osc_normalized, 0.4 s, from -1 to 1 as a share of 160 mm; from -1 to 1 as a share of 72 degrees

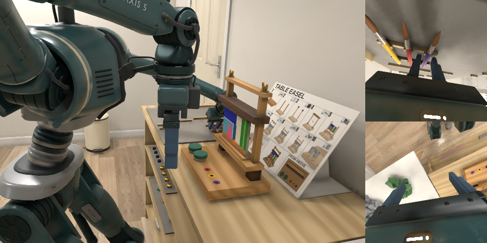R 302 -264 266, 0 0 -100, 0 100 0, 110. L 476 506 29, -16 60 -78, -97 -26 0, 26. Base. Camera 313 -747 483, 1 94 -33, 100 0 4

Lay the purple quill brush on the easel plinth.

[0.000, 0.000, 0.000, 0.000, 0.000, 0.000, -1.00, 0.000, 0.001, -0.006, 0.000, 0.000, 0.000, 1.00, 0.000, 0.000, 0.000]
